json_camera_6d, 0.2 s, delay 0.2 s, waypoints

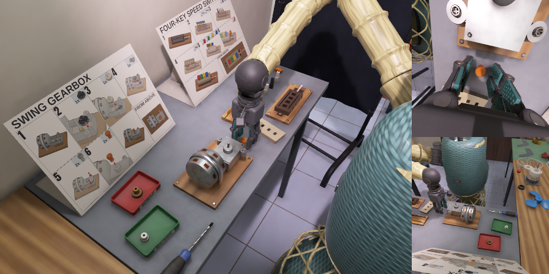R 122 1 1007, 1 70 72, -77 -45 45, 41. Camera 761, 0 -70 -72
{"arm": {"position": [0.122, 0.001, 1.007], "rotation": [-0.634, 0.558, -0.536, -0.773, -0.450, 0.447], "gripper": 0.041}}

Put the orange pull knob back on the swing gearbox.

{"arm": {"position": [0.123, 0.007, 1.013], "rotation": [-0.635, 0.556, -0.536, -0.773, -0.451, 0.447], "gripper": 0.041}}
